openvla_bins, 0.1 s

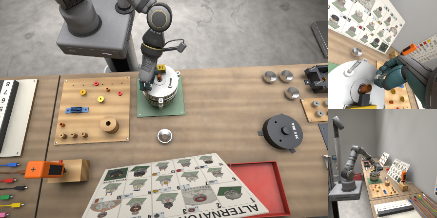R -49 -83 593, -1 34 94, -45 84 -31, 9, tips 13 26 104, 20 48 105, 5 48 105. Base. Camera 674, 1 -35 -94

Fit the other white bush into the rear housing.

128 128 128 128 128 128 0 128 128 128 128 128 128 128 128 128 128 128 128
